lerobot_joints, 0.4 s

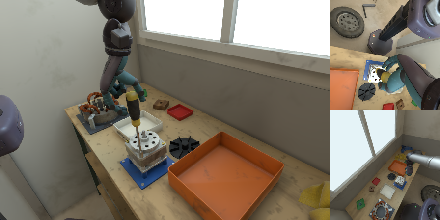R joints 29 22 -7 98 5 69 166, 416 -247 1121, 45 -15 -88, -79 40 -47, 44, tips 15 18 124, 24 76 126, 6 77 126, -10 41 66, -22 39 59. Torso joints 797. Base. Camera 221 -652 1360, 51 69 -51, 78 -62 -5
{"j1.pos": 29.1, "j2.pos": 22.5, "j3.pos": -7.2, "j4.pos": 98.1, "j5.pos": 4.8, "j6.pos": 69.0, "j7.pos": 166.5, "grip.pos": 45, "thumb_x.pos": 14.9, "thumb_y.pos": 17.7, "thumb_z.pos": 124.1, "index_x.pos": 24.1, "index_y.pos": 76.2, "index_z.pos": 125.6, "middle_x.pos": 5.8, "middle_y.pos": 76.5, "middle_z.pos": 125.6, "ring_x.pos": -9.5, "ring_y.pos": 40.5, "ring_z.pos": 66.3, "little_x.pos": -21.5, "little_y.pos": 39.3, "little_z.pos": 59.5, "t1.pos": 796.8, "forward.pos": 0.0, "left.pos": 0.0, "turn_left.pos": 0.0}

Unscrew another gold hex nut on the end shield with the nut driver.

{"j1.pos": 28.3, "j2.pos": 22.5, "j3.pos": -8.2, "j4.pos": 98.5, "j5.pos": 6.4, "j6.pos": 68.5, "j7.pos": 172.6, "grip.pos": 45, "thumb_x.pos": 15.0, "thumb_y.pos": 17.9, "thumb_z.pos": 124.1, "index_x.pos": 24.1, "index_y.pos": 76.2, "index_z.pos": 125.6, "middle_x.pos": 5.8, "middle_y.pos": 76.7, "middle_z.pos": 125.6, "ring_x.pos": -9.5, "ring_y.pos": 40.5, "ring_z.pos": 65.9, "little_x.pos": -21.4, "little_y.pos": 39.4, "little_z.pos": 59.5, "t1.pos": 796.8, "forward.pos": 0.0, "left.pos": 0.0, "turn_left.pos": 0.0}
